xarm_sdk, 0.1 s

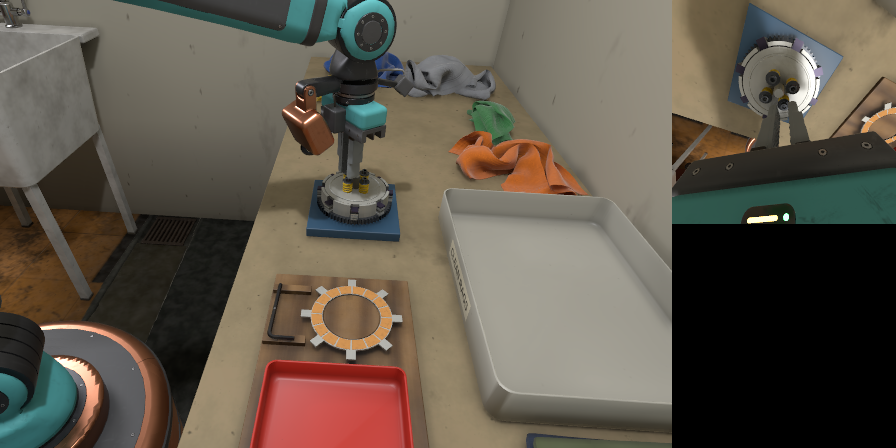R 681 -7 105, 0 0 -100, 23 -97 0, 14. Camera 421 -573 460, 31 73 -61, 93 -37 4
arm.set_servo_cartesian([681.5, -7.1, 104.7, 179.9, 0.1, 13.1])
arm.set_gripper_position(105)

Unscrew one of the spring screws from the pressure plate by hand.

arm.set_servo_cartesian([681.5, -7.3, 97.3, 180.0, 0.1, 13.2])
